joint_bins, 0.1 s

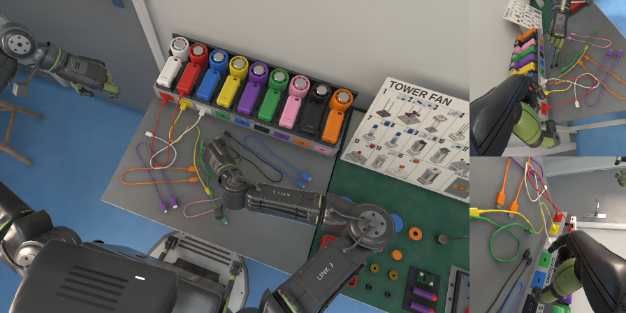R joints 94 33 -104 129 30 -58 22, 444 -6 90, 68 -12 -73, 16 99 -1, 47, tips 15 4 123, 15 89 124, 6 44 74, -10 40 66, -21 39 60. L joints 119 73 -102 92 129 -82 -53, 431 337 222, 0 -1 -100, -28 96 -1, 26, tips 16 -19 106, 16 -75 107, 6 -44 74, -10 -40 66, -21 -39 59. Torso joints 332. Base. Camera 167 -133 951, 30 10 -95, 35 -94 1

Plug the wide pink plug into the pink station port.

124 127 129 136 120 103 146 130 128 128 128 128 128 128 128 128 128 128 128 128 128 128 128 129 128 128 127 128 127 128 68 128 128 128 128 128 128 128 128 128 128 128 128 128 128 128 126 128 128 128
